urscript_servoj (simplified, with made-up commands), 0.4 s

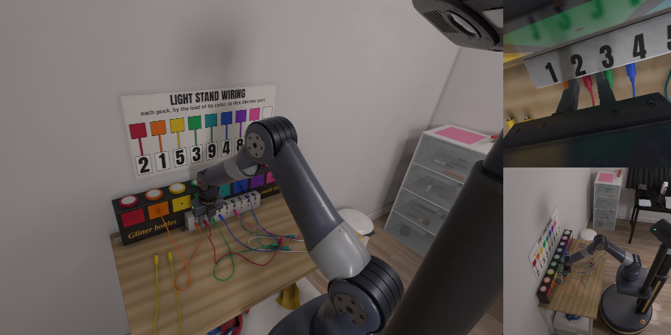R joints -11 57 70 -3 41 12, 638 101 41, 21 1 -98, 1 -100 -1, 30. Torso joints 445. Base. Camera -84 386 712, 73 -49 -49, -53 -85 5
servoj([-0.1846, 0.9882, 1.2243, -0.0468, 0.7182, 0.2082])
rq_move(186)
set_torso([0.445])
set_base([0.000, 0.000, 0.0000])

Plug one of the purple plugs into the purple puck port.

servoj([-0.1735, 0.8591, 1.2338, -0.0416, 0.8394, 0.1981])
set_base([0.000, 0.000, 0.0001])
